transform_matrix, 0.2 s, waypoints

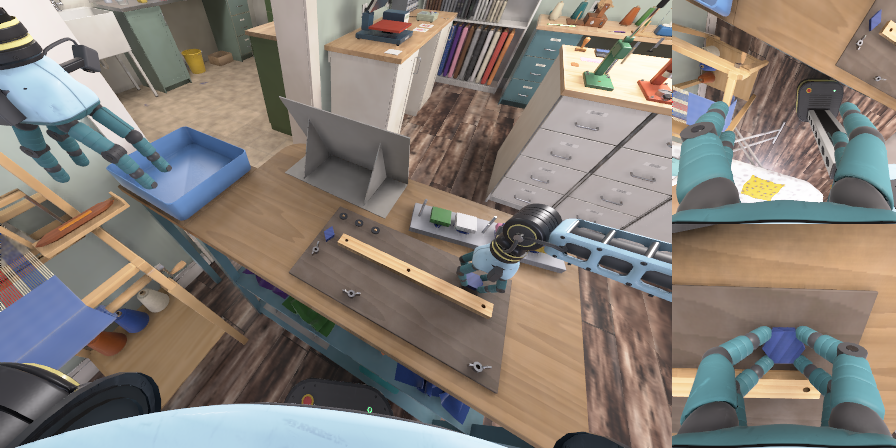R 421 -315 24, 0 0 -100, -38 -93 0, 23, tips 19 -20 130, 19 20 130, -19 18 130, -19 -20 130. L 362 360 363, 0 0 -100, 0 -100 0, 112, tips 19 66 131, 19 -66 131, -19 -66 131, -19 66 131. Base. Camera 128 8 576, 62 7 -78, 11 -99 0
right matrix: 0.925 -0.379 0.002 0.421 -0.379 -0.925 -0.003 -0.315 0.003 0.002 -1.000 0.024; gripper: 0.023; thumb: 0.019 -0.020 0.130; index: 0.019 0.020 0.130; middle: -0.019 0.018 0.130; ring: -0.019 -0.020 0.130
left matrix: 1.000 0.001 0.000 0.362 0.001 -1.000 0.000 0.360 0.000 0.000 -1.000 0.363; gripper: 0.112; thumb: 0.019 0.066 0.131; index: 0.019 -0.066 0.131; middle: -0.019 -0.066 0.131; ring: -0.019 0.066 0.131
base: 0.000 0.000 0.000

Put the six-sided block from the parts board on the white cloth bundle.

right matrix: 0.924 -0.383 0.001 0.422 -0.383 -0.924 -0.003 -0.315 0.002 0.002 -1.000 0.027; gripper: 0.008; thumb: 0.019 -0.003 0.124; index: 0.019 -0.005 0.119; middle: -0.019 -0.006 0.119; ring: -0.019 0.005 0.119
left matrix: 1.000 0.001 0.001 0.362 0.001 -1.000 0.000 0.359 0.001 0.000 -1.000 0.363
